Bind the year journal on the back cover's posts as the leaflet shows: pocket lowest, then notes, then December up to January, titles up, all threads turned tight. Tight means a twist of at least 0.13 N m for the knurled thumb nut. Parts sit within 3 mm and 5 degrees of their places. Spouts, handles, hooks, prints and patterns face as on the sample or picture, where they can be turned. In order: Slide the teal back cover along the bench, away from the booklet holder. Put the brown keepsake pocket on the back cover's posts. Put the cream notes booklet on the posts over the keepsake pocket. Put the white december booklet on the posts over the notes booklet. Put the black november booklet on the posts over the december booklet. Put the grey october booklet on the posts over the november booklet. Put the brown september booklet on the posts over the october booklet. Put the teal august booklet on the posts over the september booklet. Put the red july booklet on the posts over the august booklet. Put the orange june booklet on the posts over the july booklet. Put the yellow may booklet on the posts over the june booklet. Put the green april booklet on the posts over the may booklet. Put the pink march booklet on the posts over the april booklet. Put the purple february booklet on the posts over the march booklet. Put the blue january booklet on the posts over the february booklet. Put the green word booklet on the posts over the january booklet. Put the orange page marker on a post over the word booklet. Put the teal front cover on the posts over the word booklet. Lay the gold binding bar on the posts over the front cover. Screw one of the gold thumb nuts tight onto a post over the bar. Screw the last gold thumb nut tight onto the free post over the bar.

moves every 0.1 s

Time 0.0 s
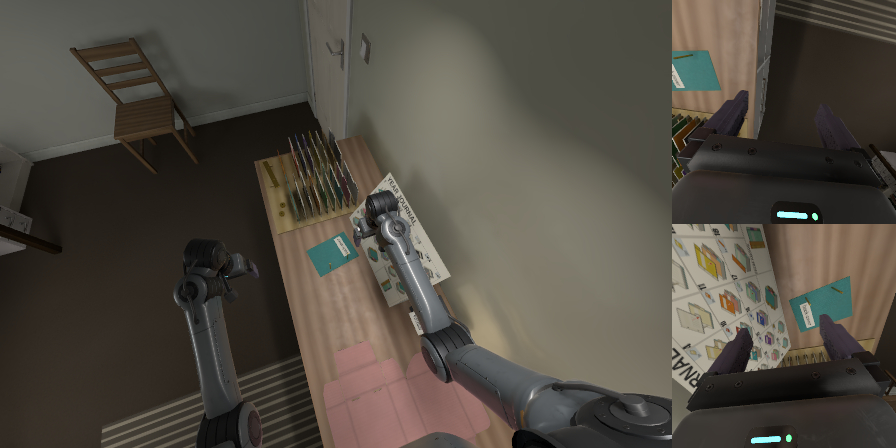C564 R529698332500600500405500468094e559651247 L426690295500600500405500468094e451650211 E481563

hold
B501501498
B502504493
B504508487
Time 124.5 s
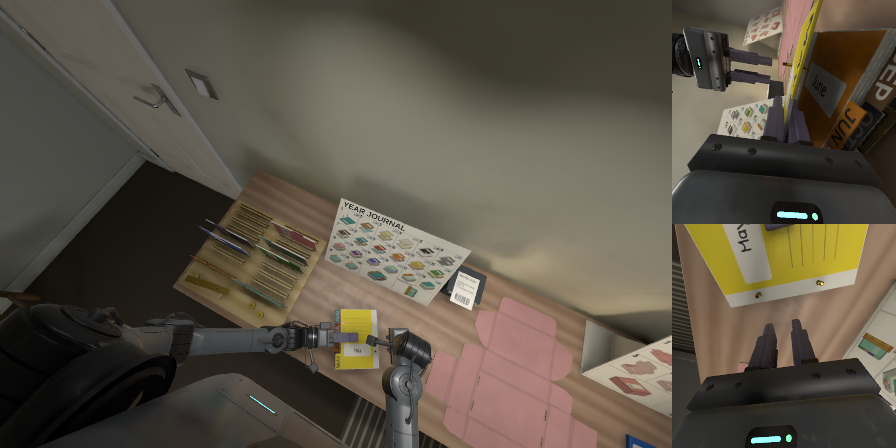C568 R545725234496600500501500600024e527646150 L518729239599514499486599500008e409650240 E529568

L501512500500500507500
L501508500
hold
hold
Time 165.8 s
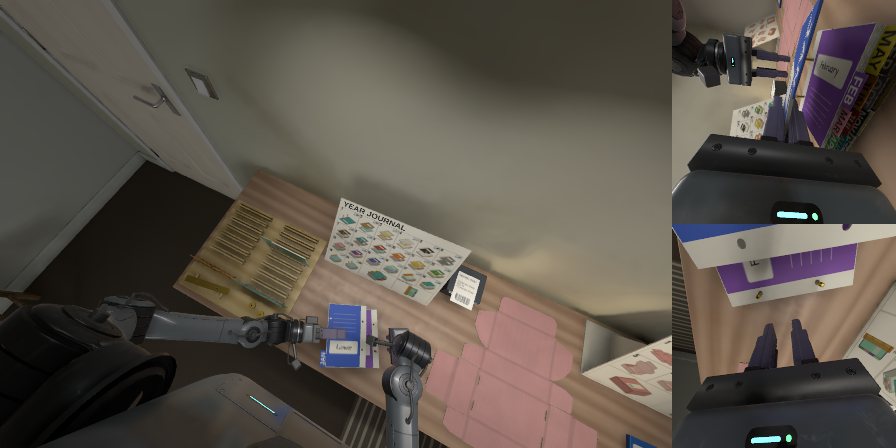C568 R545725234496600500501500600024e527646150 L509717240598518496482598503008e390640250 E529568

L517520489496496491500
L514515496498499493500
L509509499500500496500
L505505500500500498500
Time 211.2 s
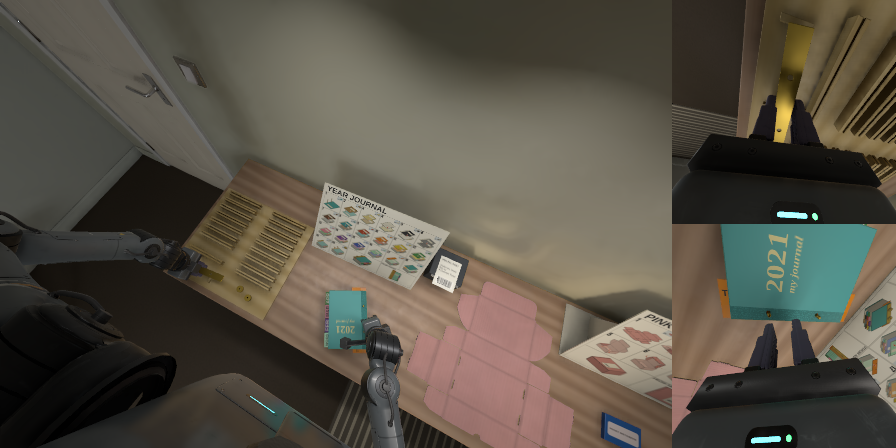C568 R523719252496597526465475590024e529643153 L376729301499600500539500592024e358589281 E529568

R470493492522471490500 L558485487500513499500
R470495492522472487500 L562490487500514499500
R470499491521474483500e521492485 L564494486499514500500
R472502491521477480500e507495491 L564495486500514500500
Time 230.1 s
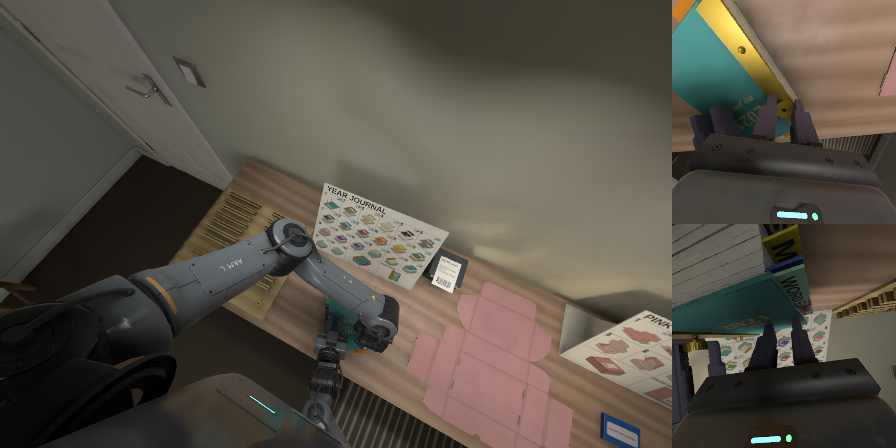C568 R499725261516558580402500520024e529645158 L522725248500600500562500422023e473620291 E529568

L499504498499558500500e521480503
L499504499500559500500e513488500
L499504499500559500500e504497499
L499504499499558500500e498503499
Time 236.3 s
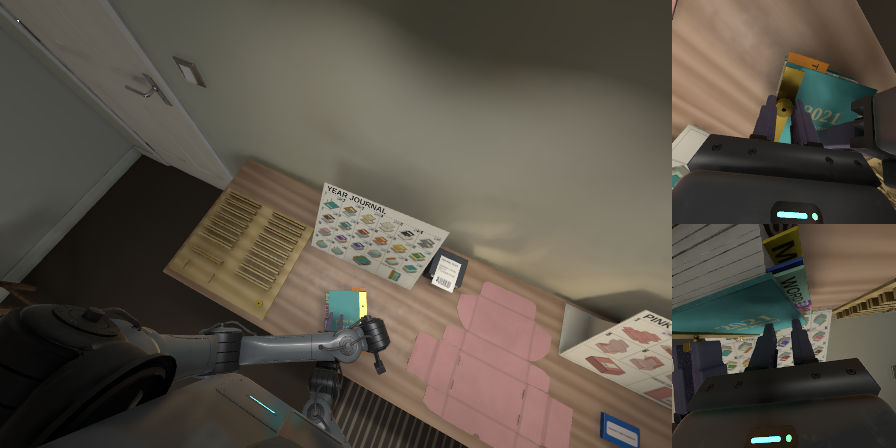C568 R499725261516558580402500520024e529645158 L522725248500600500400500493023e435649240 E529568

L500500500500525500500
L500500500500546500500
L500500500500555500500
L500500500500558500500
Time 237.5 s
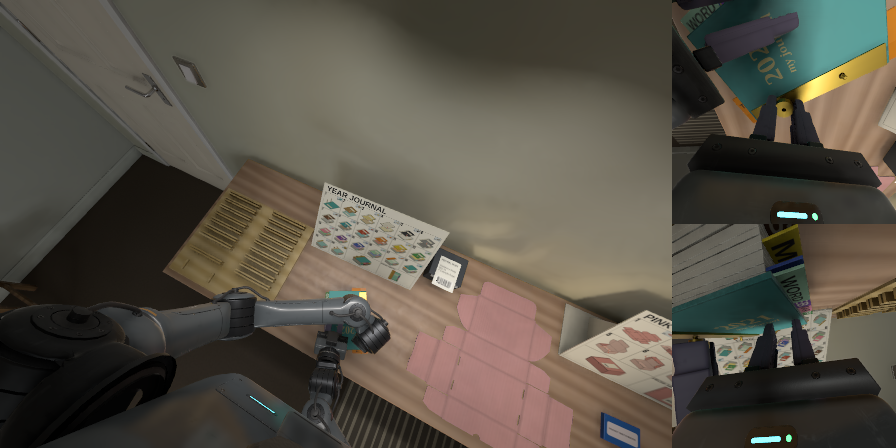C568 R499725261516558580402500520024e530645158 L522725248500600500573500568023e441647259 E529568

L501500499500558500500
L501500499500557500500
L500500499500557500500
L500500499500558500500
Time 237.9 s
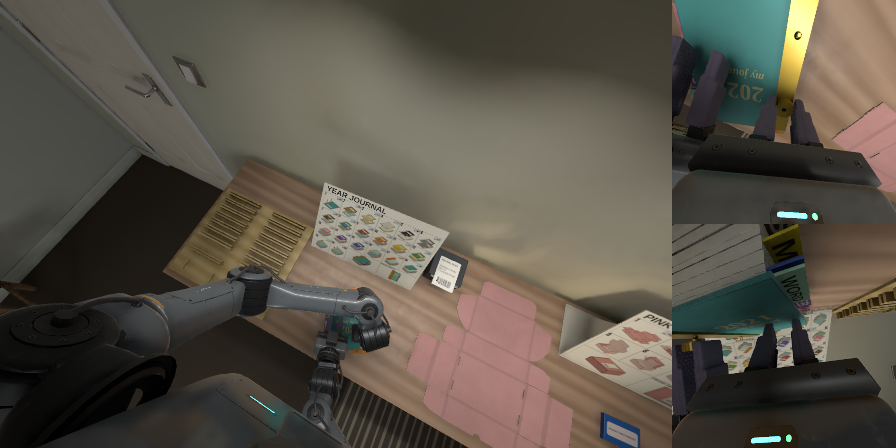C568 R499725261516558580402500520024e530645158 L522725248500600500599500486023e449642272 E529568

L500500499500557500500
L500500499500557500500
L500500499500557500500
L500500499500558500500
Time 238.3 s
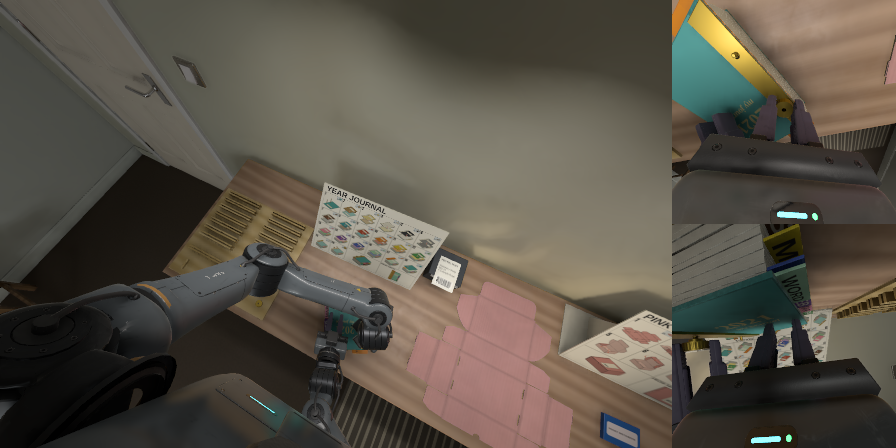C568 R499725261516558580402500520024e529645158 L522725248500600500553500415023e458634282 E529568

L500500499500558500500
L500500499500557500500
L500500500500557500500
L500500500500558500500
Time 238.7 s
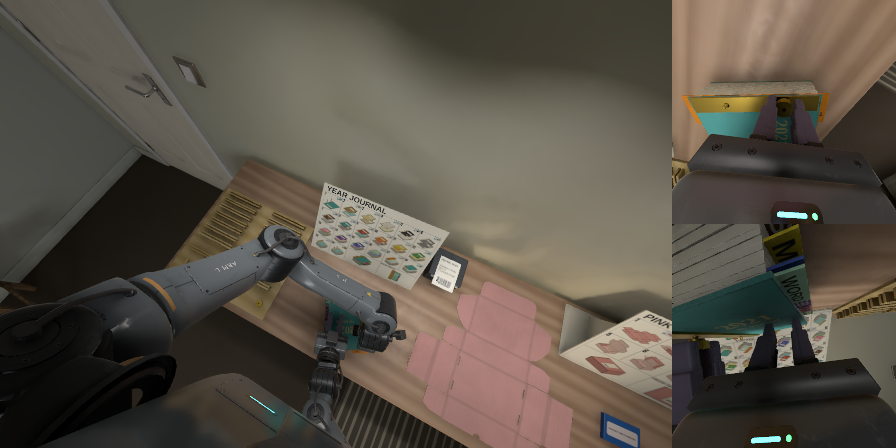C568 R499725261516558580402500520024e530645158 L522725248500600500467500406023e467626289 E529568

L500500500500558500500
L500500500500557500500
L500500500500557499500
L500500500500553500500
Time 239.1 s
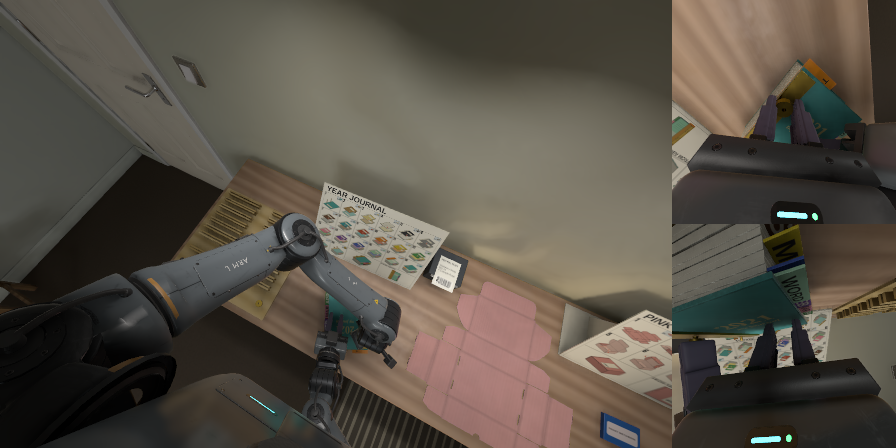C568 R499725261516558580402500520024e530645158 L522725248500600500406500465023e476617292 E529568

L500500500500533500500
hold
L500500500500502500500
hold
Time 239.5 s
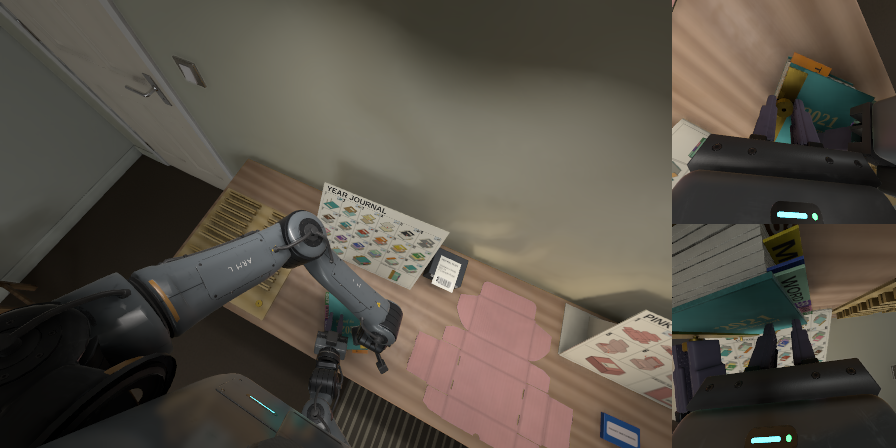C568 R499725261516558580402500520024e530645158 L522725248500600500401500484023e480613292 E529568

hold
L500500500500499500510
hold
L500500500500500500500
hold
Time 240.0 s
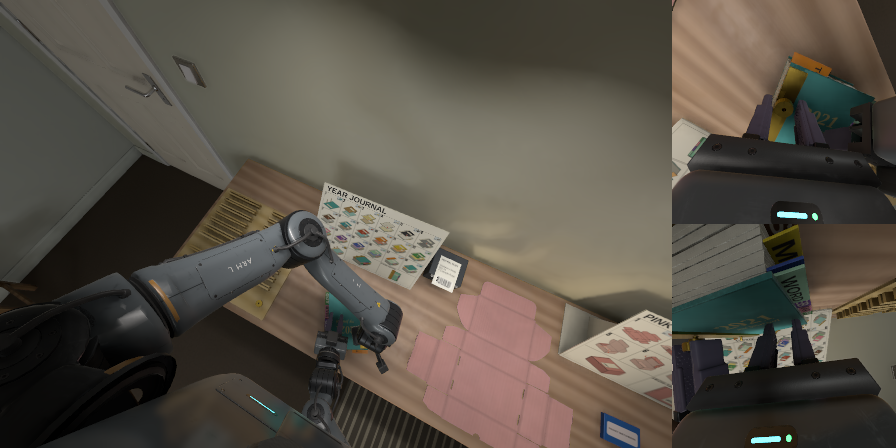C568 R499725261516558580402500520024e530645158 L522725248500600500401500483033e480613292 E529568

L500500500500496500500
L500500500500476500500
R500502500 L500500500500454500500e480520498
R500503500 L499501499500444500500
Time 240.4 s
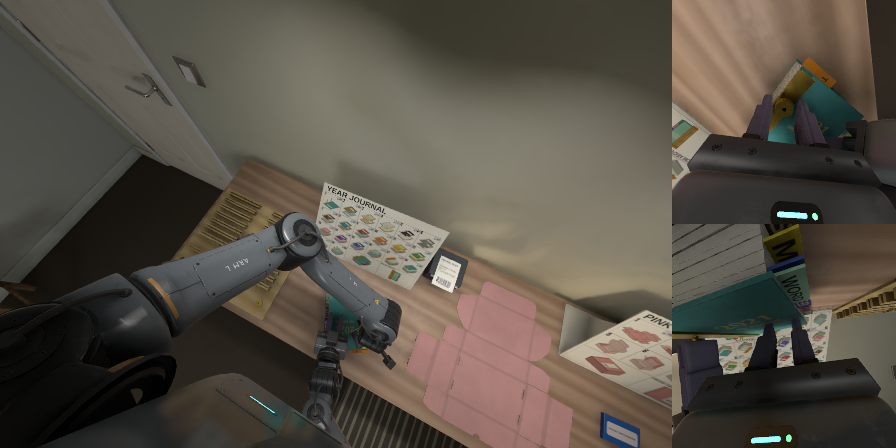C568 R499725261516558580402500520024e529645158 L522725248500600500414500449033e475618292 E529568

R500504499 L499501500500442500500
R501505499 L500500500500442500500
R501506499 L500500500500443500500
R501507498 L500500499500443500500
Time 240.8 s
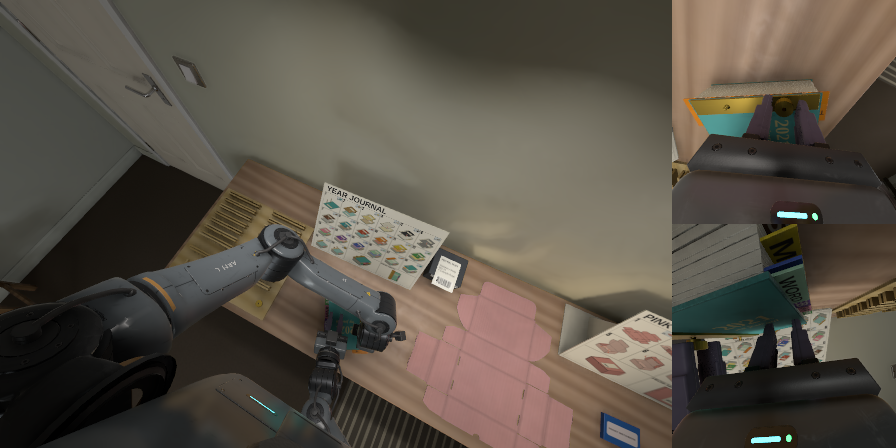C568 R499725261516557581402500520024e529645158 L522725248500600499485499401033e466627289 E529568

L500500499501442500500
R501508497 L500501500501442500500
L500501500500443500500
L500500500500443500500e480519480
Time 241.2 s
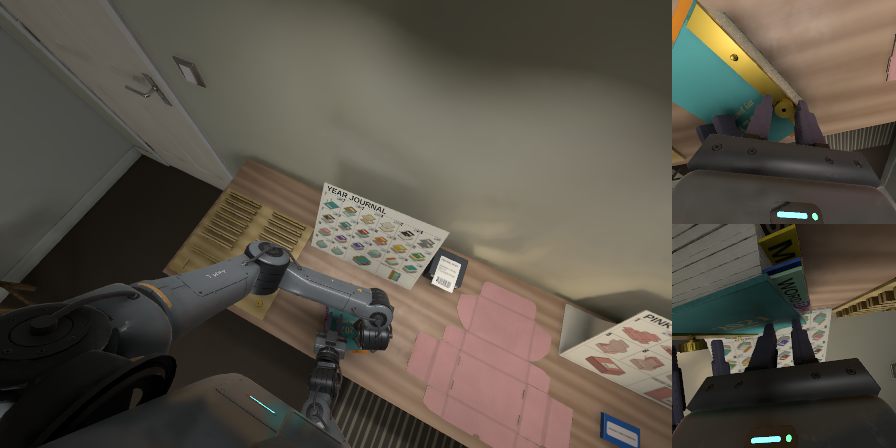C568 R499725261516556581402500520024e529645159 L522725248500600500567500426033e458635282 E529568

L500500499500443500500
L500500498500443500500
L500500499500442500500
L500500499500442500500
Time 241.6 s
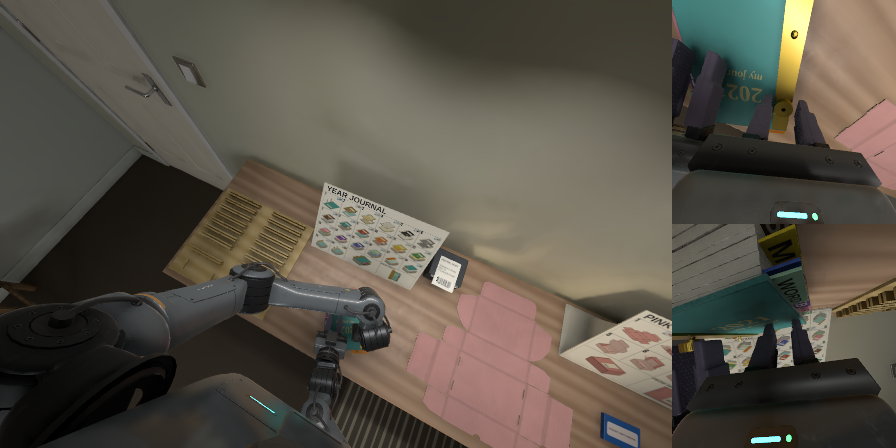C568 R499725261516556581402500520024e529645158 L522725248500600499600500505033e449642272 E529568

L500500500501443500500
L500500499501443500500
L500500499500443500500
L500500499500443500500
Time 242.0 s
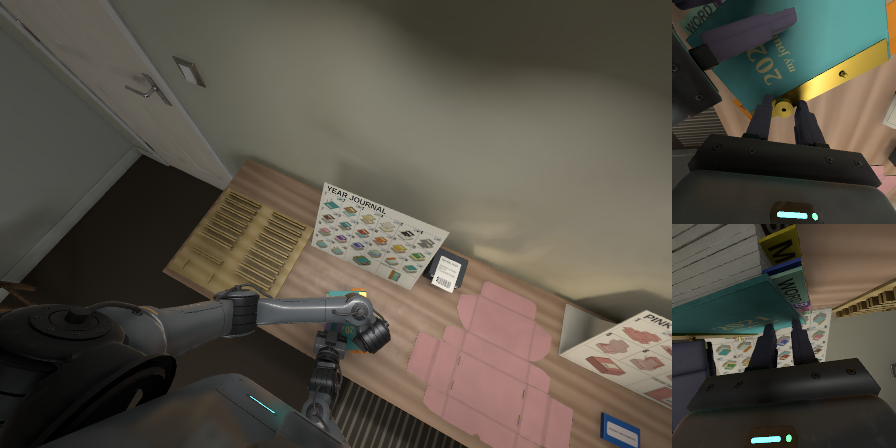C568 R499725261516556581402500520024e529645158 L522725248500600500559501581033e442647259 E529568

L501499500501443500500
L500500499501443500500
L500500499500443499500
L500500500500443499500
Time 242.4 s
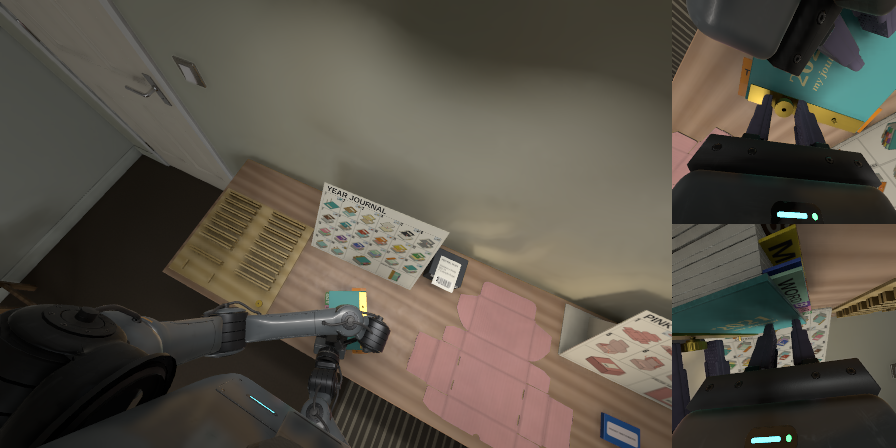C568 R499725261516556581402500520024e529645158 L522725248500600500475500597033e436649250 E529568

L500500500501443500500
L501500499501443500500
L500500499500443500500
L500500499500443500500
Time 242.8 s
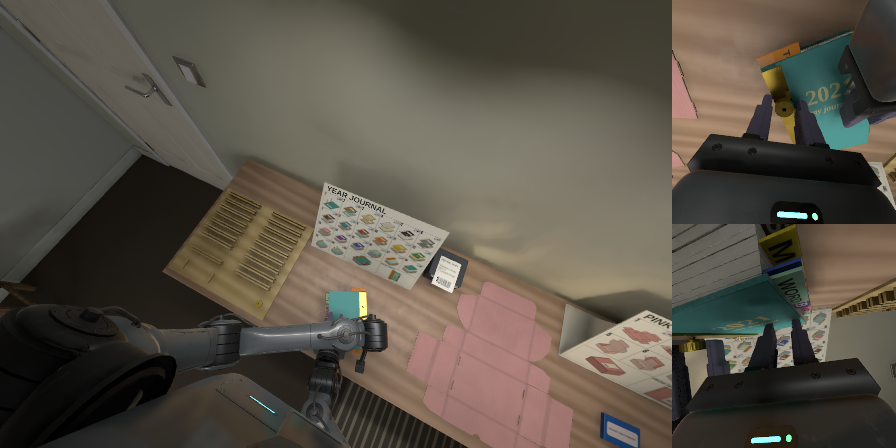C568 R499725261516556581402500520024e529645158 L522725248500600500409500542033e434649244 E529568

L500500500501447500500
L500500500501468500500
L500500500500489500500
hold
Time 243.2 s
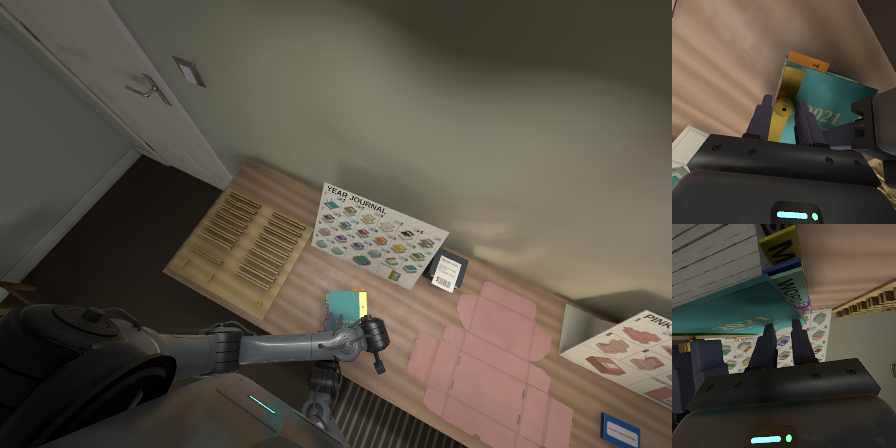C568 R499725261516556581402500520024e529645158 L522725248500600500400500491033e435649240 E529568

hold
L500500499500501500495
hold
hold
L499500500
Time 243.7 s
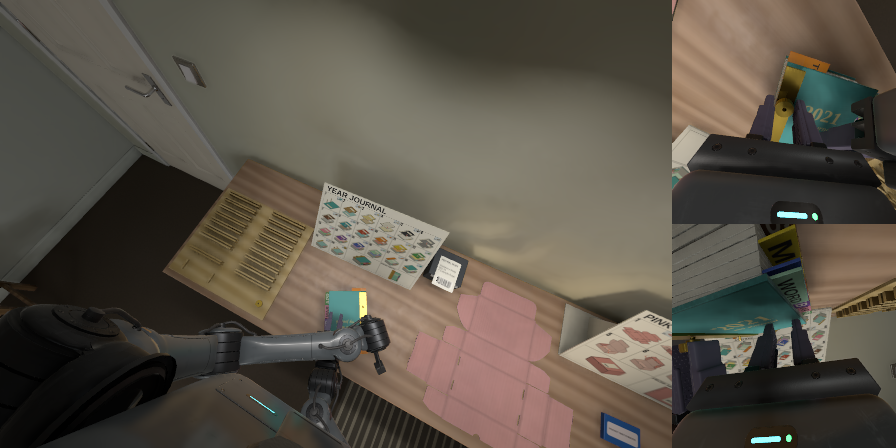C568 R499725261516556581402500520024e529645158 L522725248500600500400500492028e435649240 E529568

L499500500500500500495
hold
L500500499500500500495
hold
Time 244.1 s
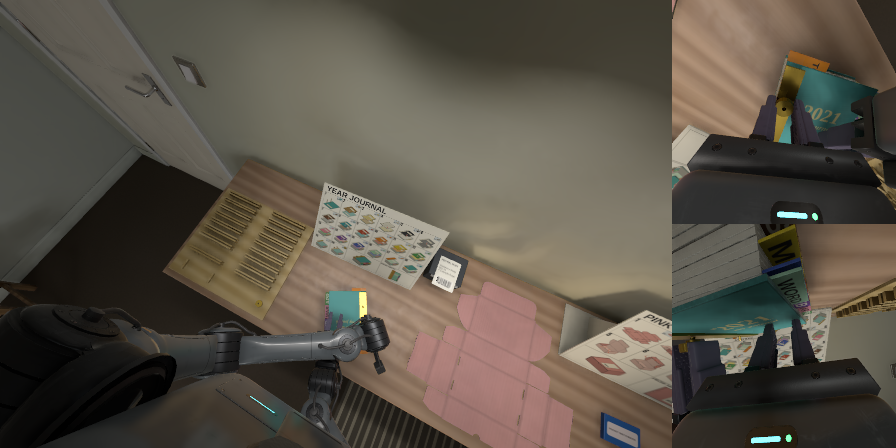C568 R499725261516556581402500520024e529645158 L522725248500600500400500492024e435649240 E529568

L500500499500504500500
L500500499500524500500
L500500499500546500500
L500500499500556500500
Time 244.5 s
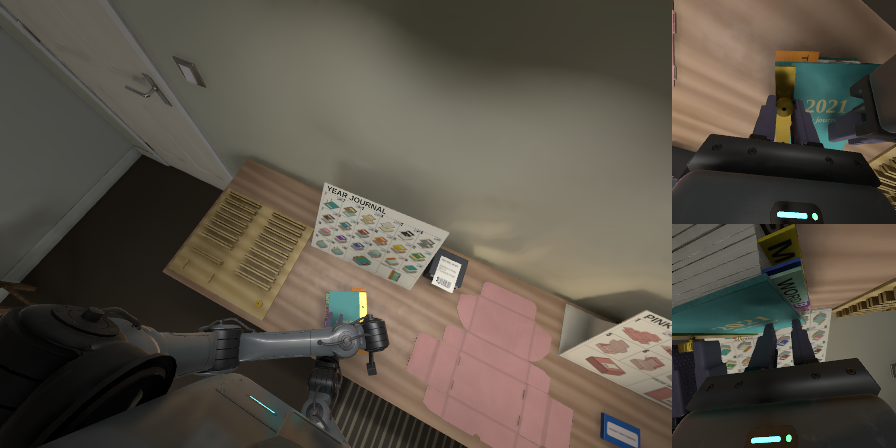C568 R499725261516556581402500520024e529645158 L522725248500600500404500528024e434649243 E529568

L500500499500558500500
L500500499500558500500
L500500499500557500500
L500500500500557500500e507498518
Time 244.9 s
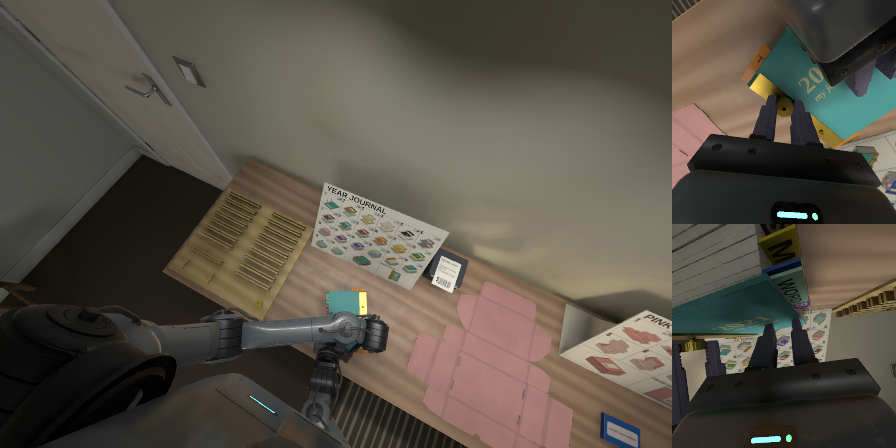C568 R499725261516556581402500520024e529645158 L522725248500600500461500592024e435649248 E529568

L499500500500557500500
L499501500500557500500
L500501500500557500500
L500500500500558500500
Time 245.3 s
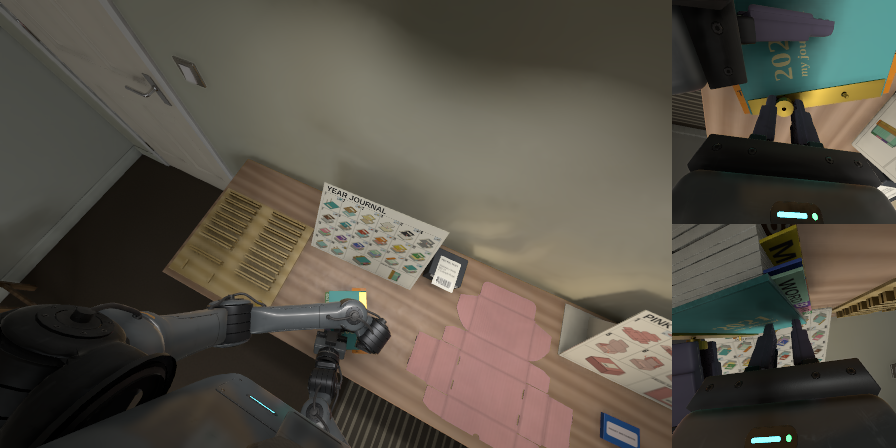C568 R499725261516556581402500520024e529645159 L522725248500600500547500588024e440648257 E529568

L500500500500558500500
L500501500500557500500e519489531
L500500500500557500500
L500500500500557500500
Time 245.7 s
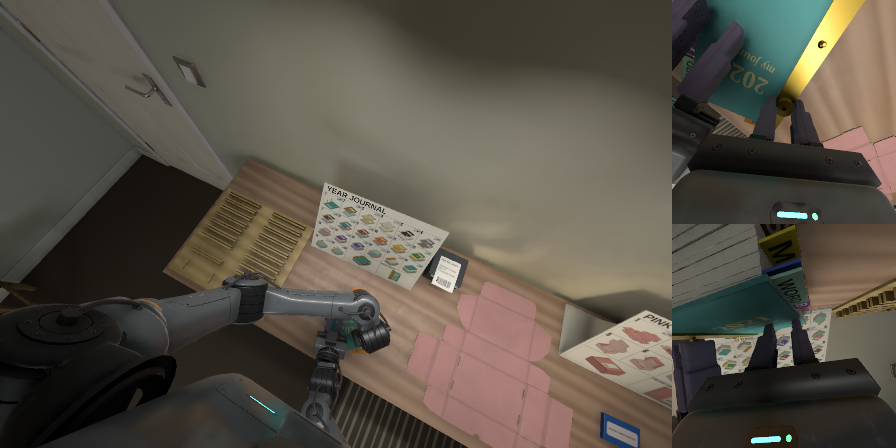C568 R499725261516556581402500520024e529645159 L522725248500600500598500519024e448643269 E529568

L500501500500557500500
L500501500500557500500
L500501500500557500500
L500501500500558500500
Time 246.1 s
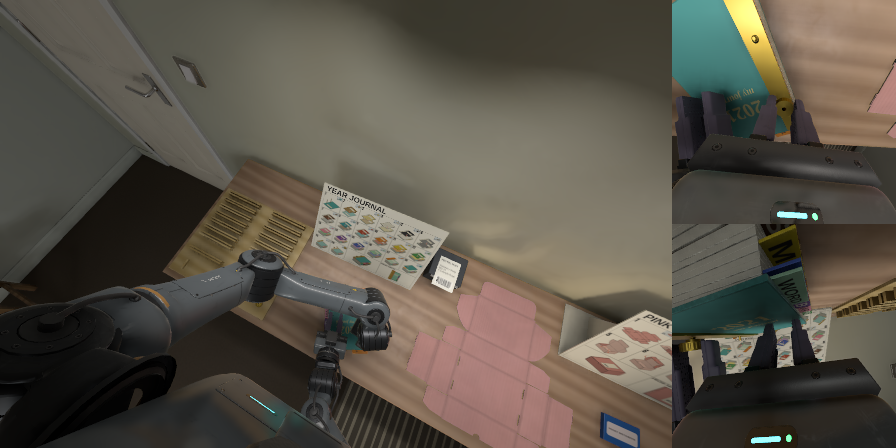C568 R499725261516556581402500520024e529645159 L522725248500600500577500437024e456636281 E529568

L501501500500558500500
L501501500500557500500
L501501500500557500500
L501501500500557500500
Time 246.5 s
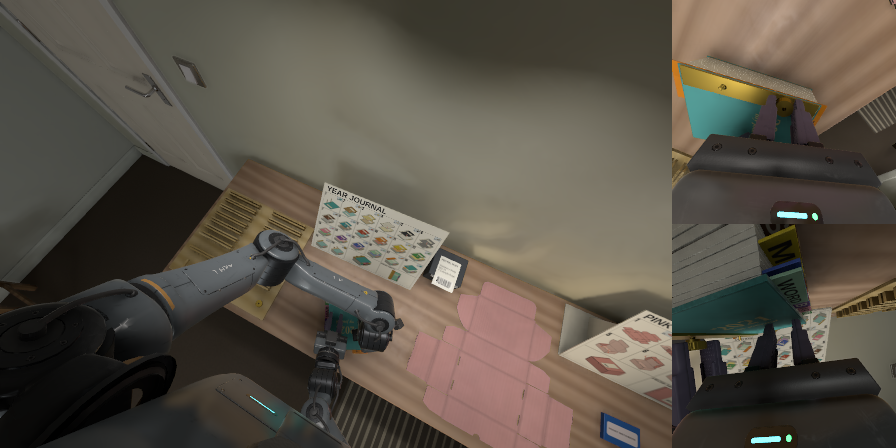C568 R499725261516556581402500520024e529645159 L522725248500600500500500400024e465628288 E529568

L501501500500557500500e518482509
L501501499500558500500
L501501499500558500500
L501501499500557500500
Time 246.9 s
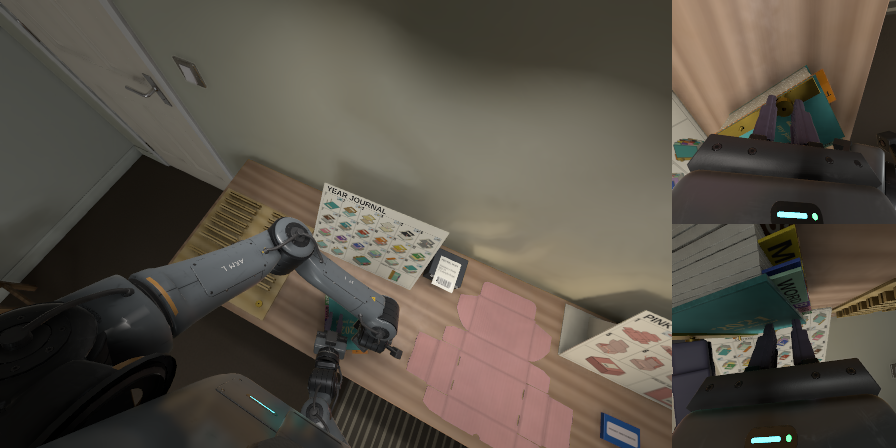C568 R499725261516556581402500520024e529645159 L522725248500600500422500437024e474619291 E529568

L500501499500553500500
L500501499500533500500
L500501499500512500500
hold
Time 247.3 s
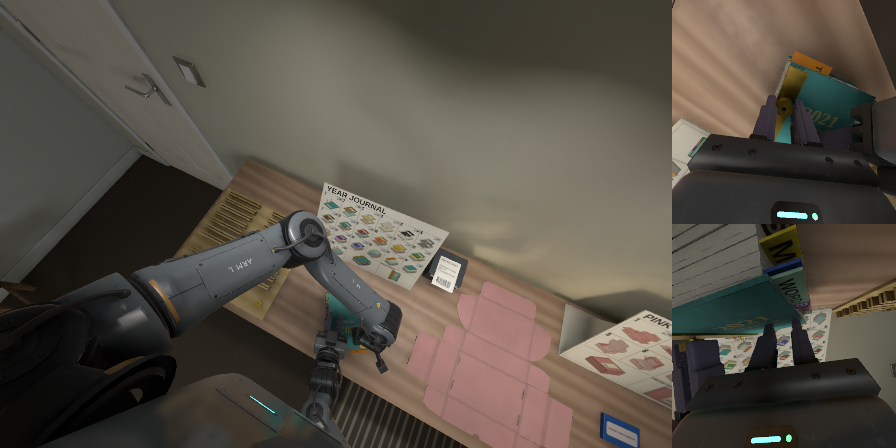C568 R499725261516556581402500520024e529645159 L522725248500600500401500484024e480613292 E529568

hold
L500501499500499500510
hold
hold
hold
